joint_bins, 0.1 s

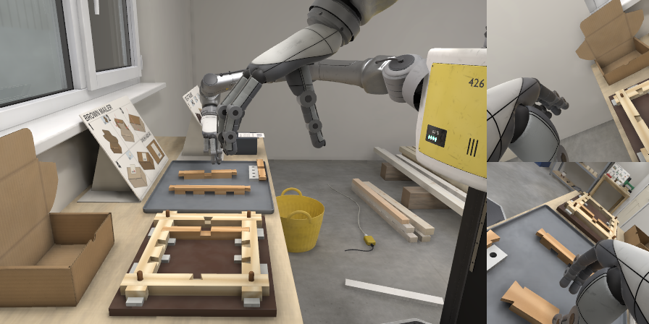R joints 57 82 -65 73 134 -75 -89, 575 -543 78, 1 1 -100, 12 99 1, 36, tips 14 25 134, 26 77 135, 7 77 135, -11 44 71. L joints 94 72 -66 106 -100 80 -123, 603 201 331, 0 0 -100, -100 0 0, 104, tips 9 10 133, 25 -112 135, 6 -113 135, -11 -113 131. Torso joints 612. Base. Camera 743 645 448, -21 -93 -31, -98 22 1

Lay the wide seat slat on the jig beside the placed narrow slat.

126 126 128 126 128 129 126 88 128 128 128 128 128 128 128 128 128 128 128 128 128 128 128 128 128 128 128 255 128 128 128 128 128 128 128 128 128 128 128 128 128 128 128 128
